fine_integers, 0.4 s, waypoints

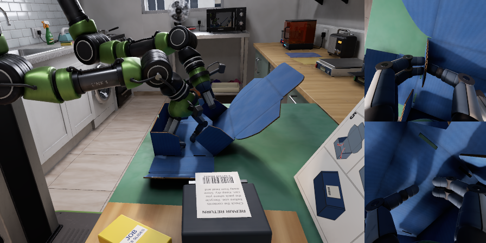R 573 -74 3, 5 -8 -100, -75 -66 1, 24, tips 0 -20 128, 12 21 131, -12 20 130. L 645 83 56, 35 23 -91, 21 -96 -16, 0, tips 0 7 127, 12 -7 129, -12 -8 131. Base. Camera 655 -733 351, -13 91 -38, 99 12 -5
57331,-7392,332,28134,-12781,1171,2361,0,-2016,12846,1151,2116,13058,-1152,1996,13044,64549,8301,5577,-28728,-2671,-5569,0,0,681,12749,1152,-750,12920,-1151,-777,13128,0,0,0

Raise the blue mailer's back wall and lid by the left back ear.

57047,-7573,-1111,27884,-12695,964,4303,0,-3862,13689,1151,2065,13128,-1152,2098,13141,60982,7948,3830,-28944,-4168,-7751,0,0,-598,11768,1151,379,12340,-1152,577,12120,-25,-30,-3
